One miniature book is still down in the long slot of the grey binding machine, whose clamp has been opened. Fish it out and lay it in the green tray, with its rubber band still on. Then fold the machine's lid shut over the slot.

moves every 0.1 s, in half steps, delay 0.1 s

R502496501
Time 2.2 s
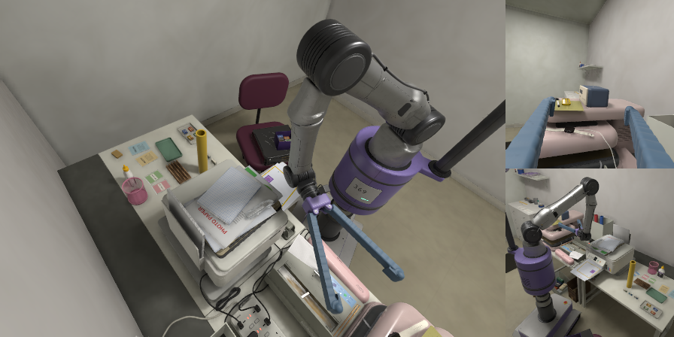C551 R602680288540507408408504461190e549565381

R500494500
R500486500e500490500
R501472503e497478501
R501460503e497464501
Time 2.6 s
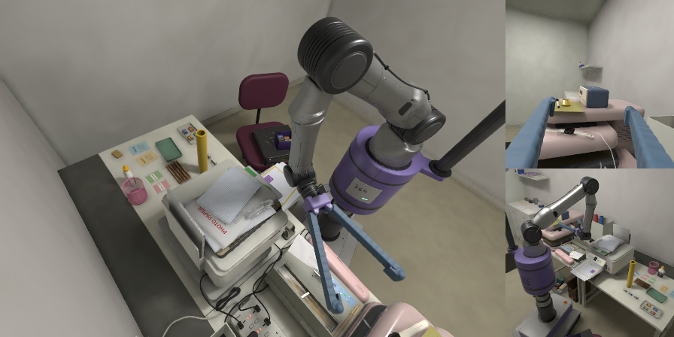C551 R602677288540507408408504461190e550562381

R501452503e500456500
R502446501e504448500
R502444501e506446501
R502450501e502454501
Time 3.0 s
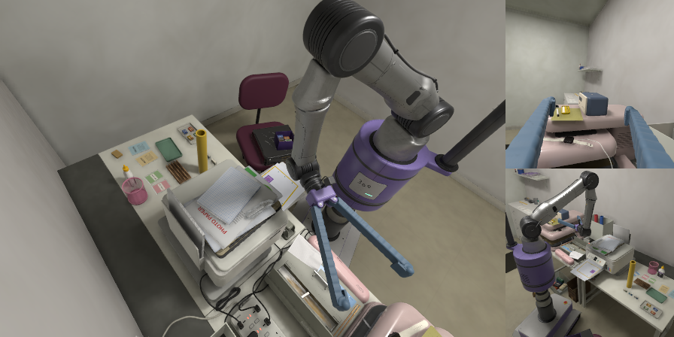C551 R602666288540507408408504461190e550550381

R500456500e498460499
R500456500e498462499
R501456503e498462499
R501454503e497460501
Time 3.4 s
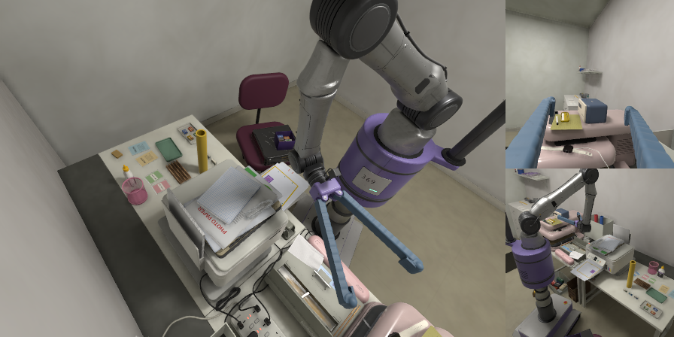C551 R602657288540507408408504461190e551541381

R501456503e498460499
R502458501e498462499
R502456501e498462499
R502454501e498460499
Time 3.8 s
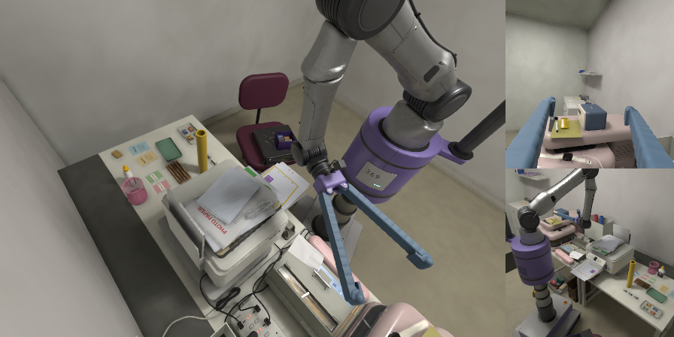C551 R602648288540507408408504461190e550532381

R502454501e498460499
R499454502e498460499
R499458502e496464500
R502468501e491474495
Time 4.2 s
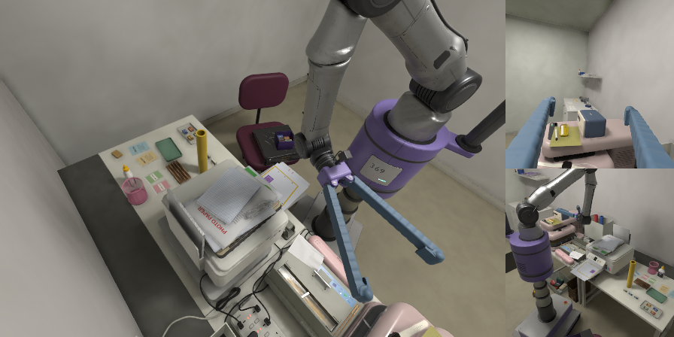C551 R602638288540507408408504461190e550523381

R502480501e493486496
hold
hold
hold
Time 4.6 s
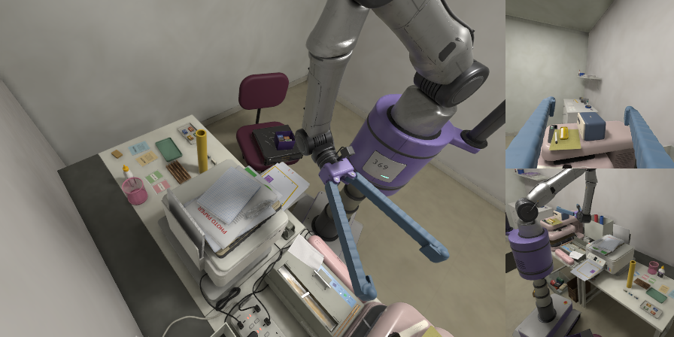C551 R602637288540507408408504461190e549521381

hold
hold
R499502502503496506500
R498508504506494514494
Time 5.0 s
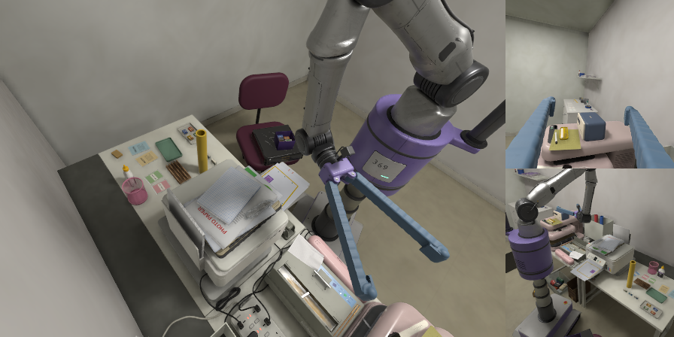C551 R602637288540508409409503460190e550520381

R497512505509490518500
R495516504511488522492
R493520505513488527500
R493522505514486530496
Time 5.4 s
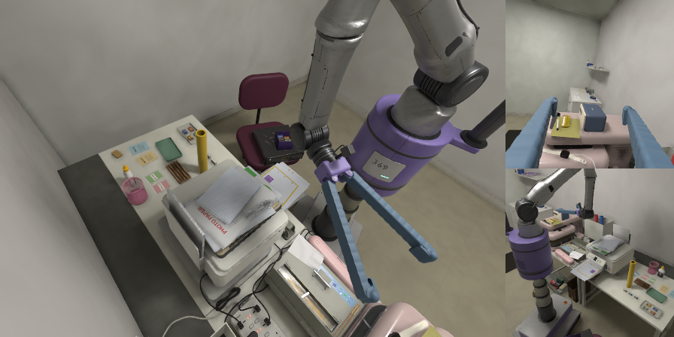C551 R600641289546521414413492452180e557510382

R490524506516486531500
R490524506517486532495
R493524505517486532500
R493522505517486532496
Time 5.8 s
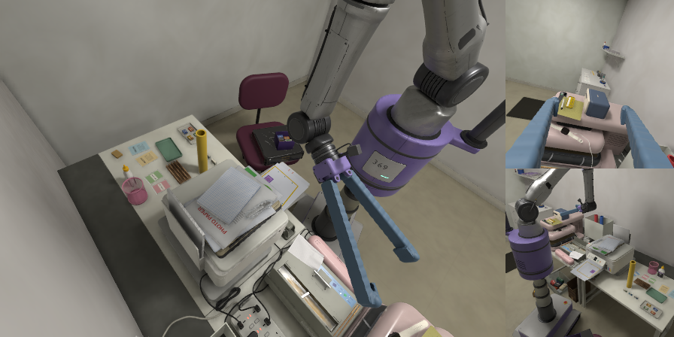C551 R599646290548539421421480442171e565500382

R491524504518486530500
R491524504517486532495
R490524506517486532500
R489526508517488532495
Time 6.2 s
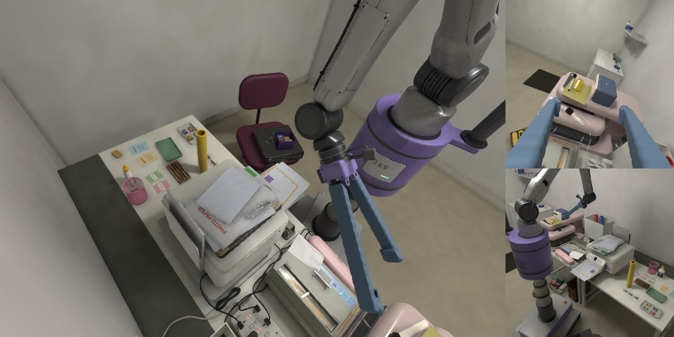C551 R596653291544561434436470430162e581487379

R490526506517488532500
R493526505517486532496
R490526506517486532500
R489528508517486532495
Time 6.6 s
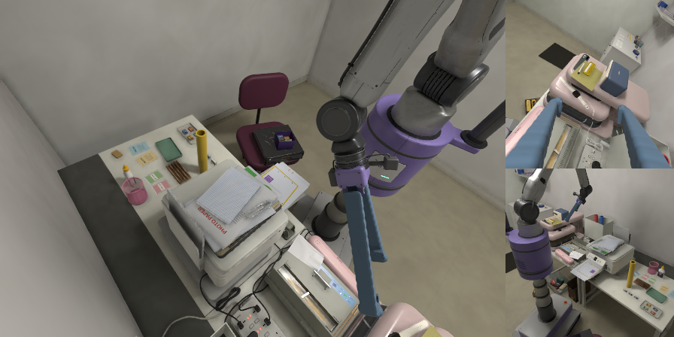C551 R594660292535577446451466420153e593479376

R490528506517486532500
R490528506516486531495
R490528506516484531500
R489530508515484532494
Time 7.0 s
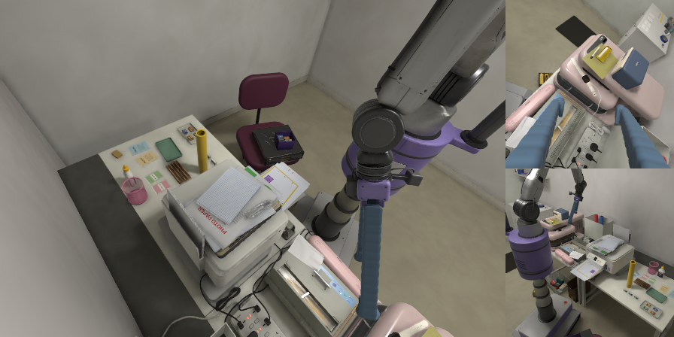C551 R591666293523588458466466412143e601476372

R489530508515484532500
R489532508515484532495
R489532508513484532500
R489534508513484532493
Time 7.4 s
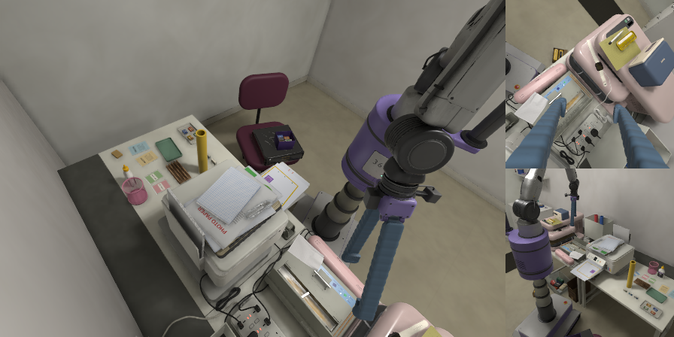C551 R588674295504595470488471405132e613475363

R489534508513484532500
R491536509513482532494
R492536507511480531500
R491538509512480529493
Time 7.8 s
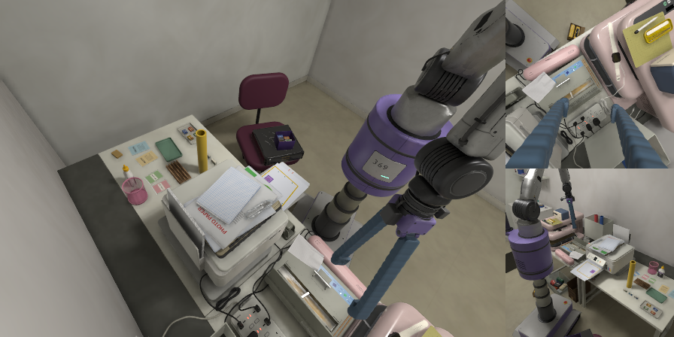C551 R586683296486597478507479402119e620479352

R490540511510480528500
R490540511509478530491
R493542510509478530500
R493544510508478529491
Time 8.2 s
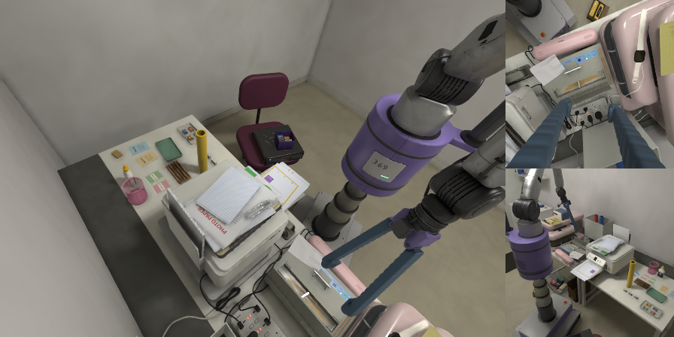C551 R584692298469593482527490404103e625487338

R492548511506476528500
R492552511504474527487
R493558514505472525500
R494564515503472524486
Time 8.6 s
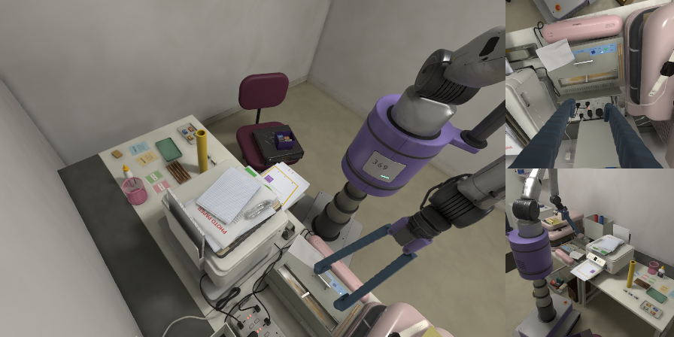C551 R582704300455587478546501411082e628504321

R494566515499476520500
R499566515495478513485
R501566516494480508500
R504566518491484504500
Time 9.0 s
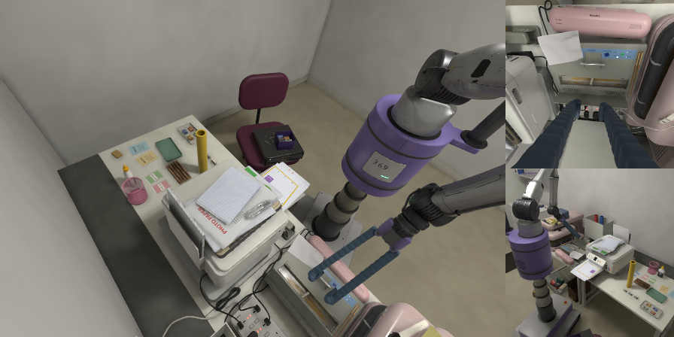C551 R581719303451581468560505420052e622530306

R506558514490488502495
R507544513491492500500
R503526511494496499500
hold
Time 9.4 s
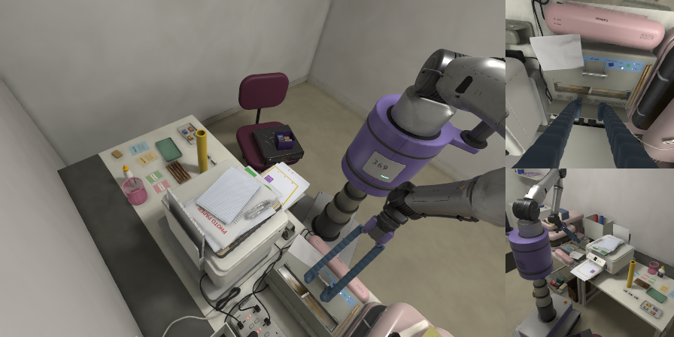C551 R582730306453579460565501424047e613550301

hold
hold
hold
R502498501
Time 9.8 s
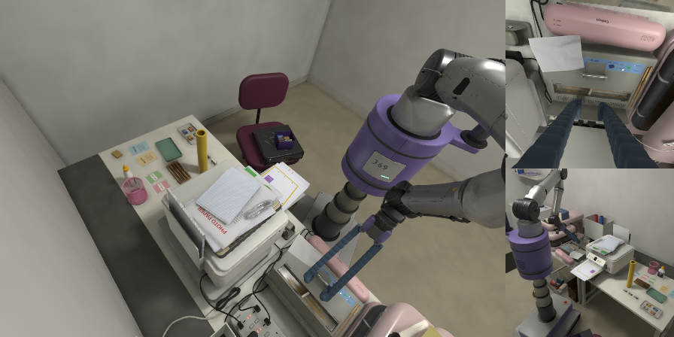C551 R582730306453579460565500424047e612551301

R502500501500500500497
R497506501497500501500
R494514499495498506491
R492528498492498511500
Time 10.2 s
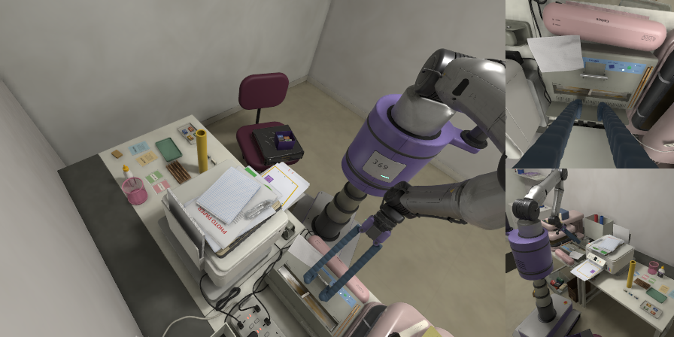C551 R581732306452577458566500425038e612556300

R493538496488498514494
R492542498487498516500
R492542498486498513500
R496538500490498511500
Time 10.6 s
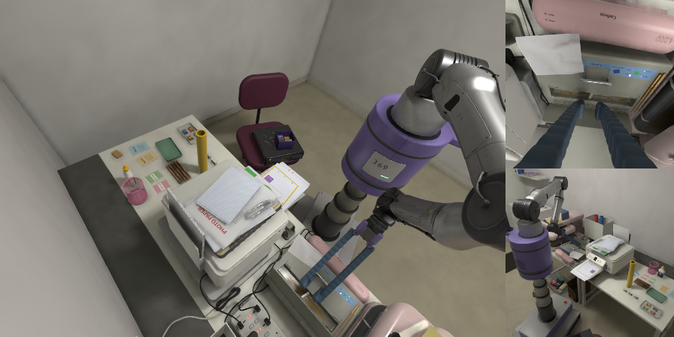C551 R580741305446569452567500425032e613582295

R496532500495498506500
R497530501
R498528499
R500522500
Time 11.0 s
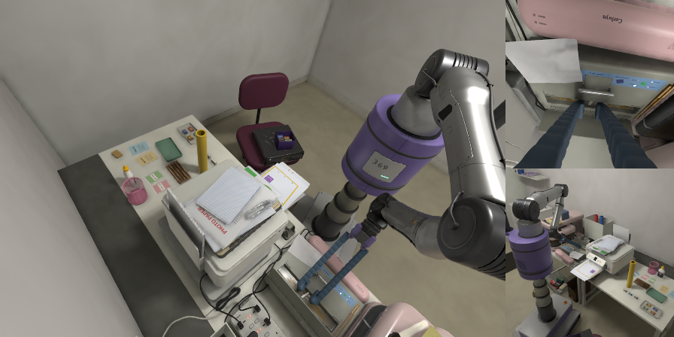C551 R579749304444566450567500426031e613594294

R500516500
hold
R501510503
R501508503501500503500
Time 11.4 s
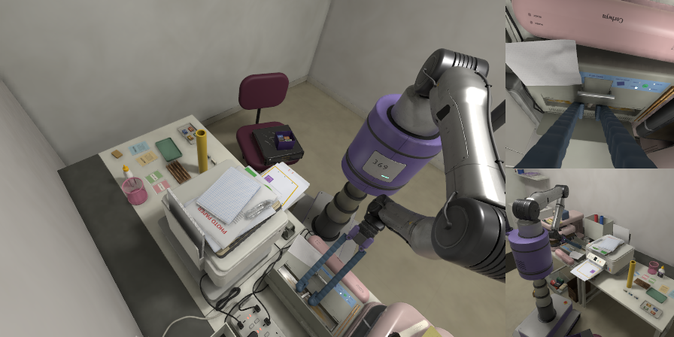C551 R578750304445566449567499426031e612594295

hold
R503508504
R503508504502500501490
R503508504502500501490
